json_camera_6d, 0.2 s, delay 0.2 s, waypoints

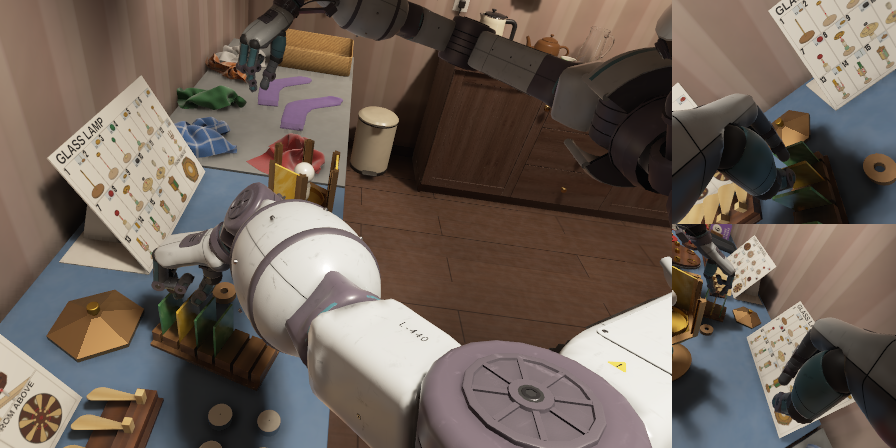R -181 -333 1055, -21 81 55, -68 29 -68, 3, tips 21 41 153, 24 75 155, 9 54 93. L -256 121 775, -21 76 62, 97 26 2, 3, tips 21 -41 153, 24 -75 155, 9 -55 93. Base. Camera 1481, 14 -78 -61
{"right": {"position": [-0.181, -0.333, 1.055], "rotation": [0.706, 0.514, -0.487, -0.677, 0.288, -0.678], "gripper": 0.003, "thumb": [0.021, 0.041, 0.153], "index": [0.024, 0.075, 0.155], "middle": [0.009, 0.054, 0.093]}, "left": {"position": [-0.256, 0.121, 0.775], "rotation": [0.145, -0.601, 0.786, 0.966, 0.256, 0.018], "gripper": 0.003, "thumb": [0.021, -0.041, 0.153], "index": [0.024, -0.075, 0.155], "middle": [0.009, -0.055, 0.093]}, "base": [0.000, 0.000, 0.000]}

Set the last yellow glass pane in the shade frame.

{"right": {"position": [-0.181, -0.333, 1.055], "rotation": [0.698, 0.513, -0.500, -0.688, 0.283, -0.669], "gripper": 0.004, "thumb": [0.021, 0.041, 0.153], "index": [0.023, 0.076, 0.155], "middle": [0.009, 0.054, 0.093]}, "left": {"position": [-0.259, 0.134, 0.786], "rotation": [0.144, -0.596, 0.790, 0.964, 0.264, 0.023], "gripper": 0.003, "thumb": [0.021, -0.041, 0.153], "index": [0.024, -0.075, 0.155], "middle": [0.009, -0.055, 0.092]}, "base": [0.000, -0.001, 0.000]}
